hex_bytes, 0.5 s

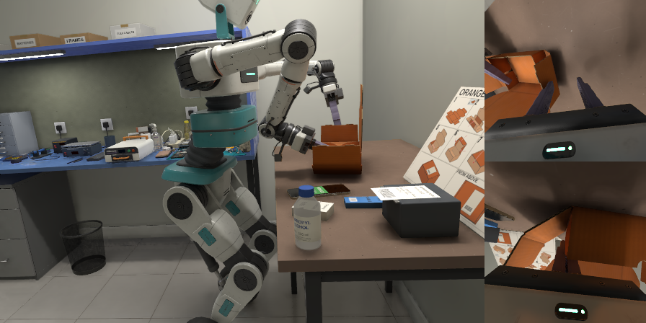R 300 253 987, 87 41 -28, 31 0 95, 2. L 355 211 1264, 10 92 -39, 28 34 90, 60. Base. Camera 303, -2 23 97, 100 8 0

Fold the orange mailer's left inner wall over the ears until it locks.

800800800800800800FFF8744E29A99056317B164A800800800
